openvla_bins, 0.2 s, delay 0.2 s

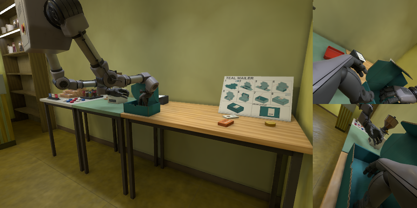R -97 31 1217, -1 97 25, -52 -22 83, 77, tips 15 1 124, 25 93 125, 5 93 125, -15 93 122, -38 92 108. L -267 -89 1372, 76 32 -57, -64 18 -75, 49, tips 15 -15 124, 23 -79 125, 5 -79 125, -14 -79 122, -35 -79 109. Base. Camera 1110, -2 -98 -21

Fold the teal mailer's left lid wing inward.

127 133 128 127 128 127 244 128 128 128 128 128 128 128 128 128 128 129 128 128 128 128 148 123 150 127 123 126 130 128 128 128 128 128 128 128 128 128 128 128 128 128 128 128 128 128 128
